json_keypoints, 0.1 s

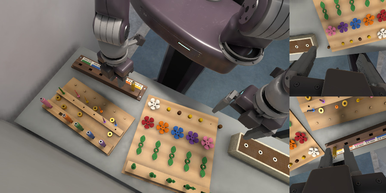R 329 -29 174, -1 0 -100, 12 -99 0, 28. L 207 313 247, 0 1 -100, 0 -100 -1, 94. Base. Camera 499 199 663, -36 -23 -91, -70 71 10
{"right": {"points": [330.1, -29.6, 293.6, 326.4, -5.4, 173.7, 332.3, -53.3, 173.5]}, "left": {"points": [207.2, 312.3, 366.5, 207.1, 255.9, 246.2, 207.1, 369.9, 246.8]}, "base": [0.0, 0.0, 0.000]}

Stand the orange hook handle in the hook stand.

{"right": {"points": [392.1, -43.7, 285.9, 388.3, -20.3, 165.8, 394.3, -68.2, 166.0]}, "left": {"points": [208.6, 312.3, 366.2, 208.4, 256.1, 245.8, 208.4, 370.1, 246.5]}, "base": [-0.2, -0.2, 0.000]}
